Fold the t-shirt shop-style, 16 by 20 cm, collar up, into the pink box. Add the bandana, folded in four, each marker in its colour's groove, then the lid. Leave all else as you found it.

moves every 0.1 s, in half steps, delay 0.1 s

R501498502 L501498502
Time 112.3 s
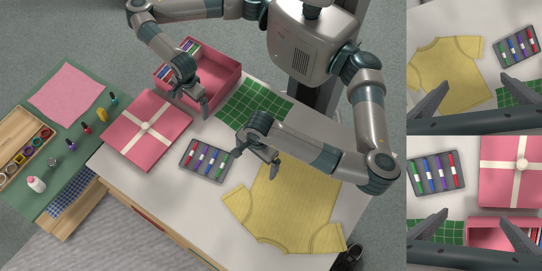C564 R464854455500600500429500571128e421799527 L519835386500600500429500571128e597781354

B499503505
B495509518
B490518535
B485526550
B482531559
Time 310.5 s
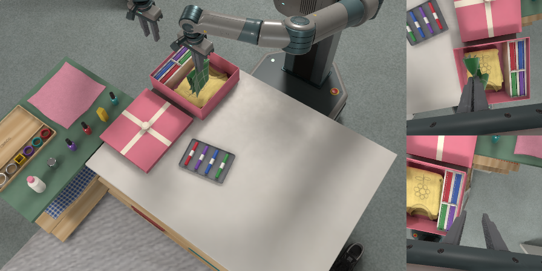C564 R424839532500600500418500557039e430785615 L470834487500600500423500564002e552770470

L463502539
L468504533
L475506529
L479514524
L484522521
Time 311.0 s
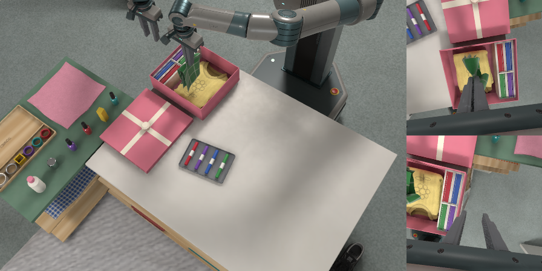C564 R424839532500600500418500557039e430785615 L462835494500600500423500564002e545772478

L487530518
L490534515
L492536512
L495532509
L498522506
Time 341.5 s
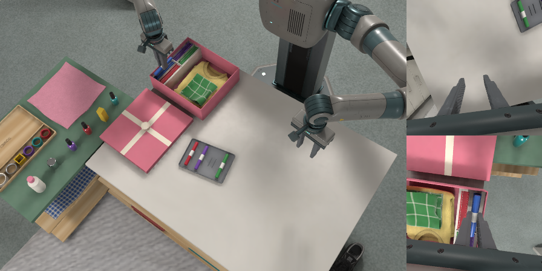C564 R432862511500600500423500564013e413793594 L562836397500600500429500571046e645778411

R502512501
R502512501
R502512501 L502498501
R502514501
R502512501
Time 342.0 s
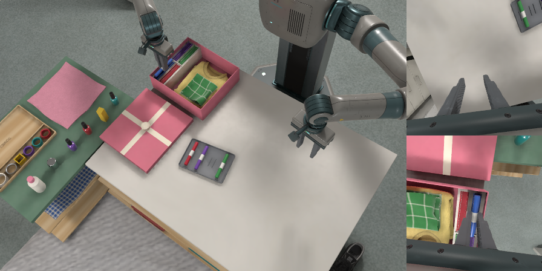C564 R432865511500600500423500564013e413794594 L562836397500600500429500571046e645778411

R502510501
R502508501
hold
hold
hold
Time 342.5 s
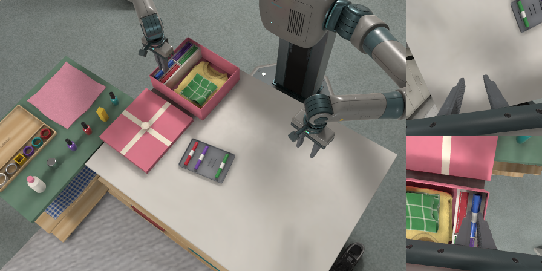C564 R432867511500600500423500564013e413795594 L562836397500600500429500571046e645778411

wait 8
R500500500
R500502500
hold
R502502501500500500510
R502502501500500500505
R503502500
hold
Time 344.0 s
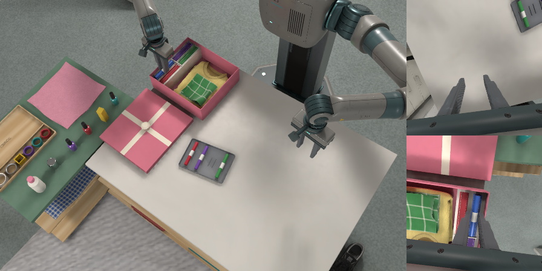C564 R432867511500600500423500564018e413795594 L562836397500600500429500571046e645778411

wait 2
R503500500
R503492500
R503480500
R503466500e503480497
R506456500
R504464501
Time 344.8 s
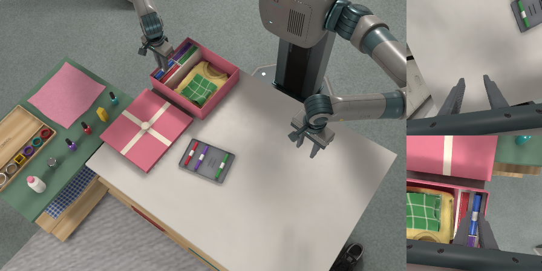C564 R432863511500600500423500564018e413792594 L562836397500600500429500571046e645778411

hold
hold
hold
hold
R507486492
R512476484500500500503
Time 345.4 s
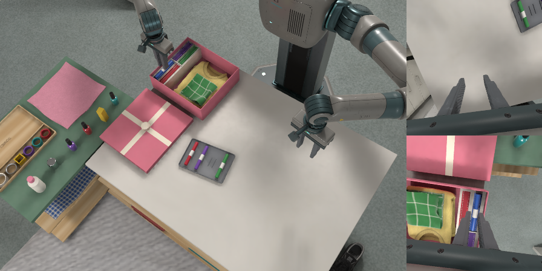C564 R432860511500600500423500564018e413791593 L562835397500600500429500571046e645778411

R517464475
R519462469
R523468464500498500500
R524480457
R526490449500496500500
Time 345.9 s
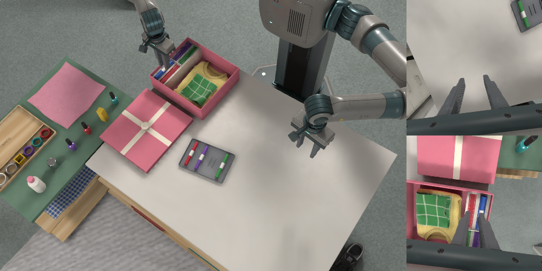C564 R436854505500600500423500564021e414787586 L562836397500600500429500571046e645778411

R529496443500496500500
R531498434500494500500e505484422
R530498426499494502500e507484416
R531498419499494502500e511484409
R531500413499494502500e513488406
